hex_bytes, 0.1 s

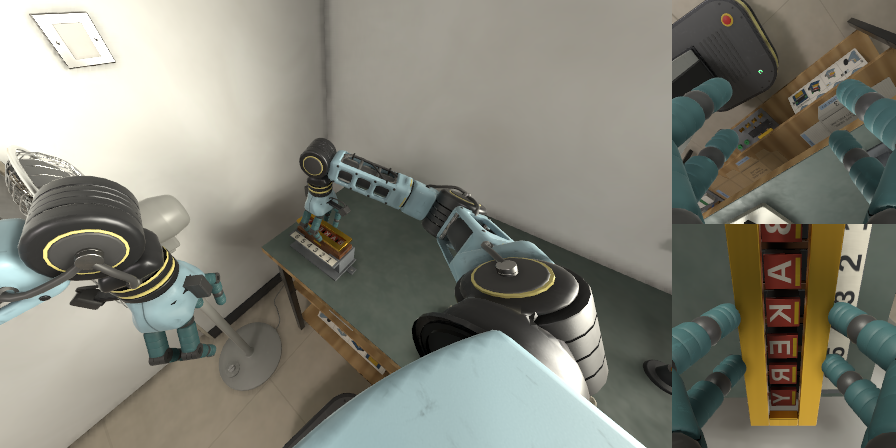R -37 473 440, 0 100 -1, -66 0 -75, 49, tips 19 -32 130, 19 33 131, -19 33 131, -19 -33 130. L -208 359 129, 0 100 0, -14 0 99, 61, tips 19 38 131, 19 -38 131, -19 -39 132, -19 39 131. Base. Head -38 46. Camera 1365, 0 72 69, 100 0 0

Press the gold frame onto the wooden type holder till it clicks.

7FF802816800800800B0D800800800800800800800800800800800800800800800800800800747800800800800800800800800800800800800800800800800800
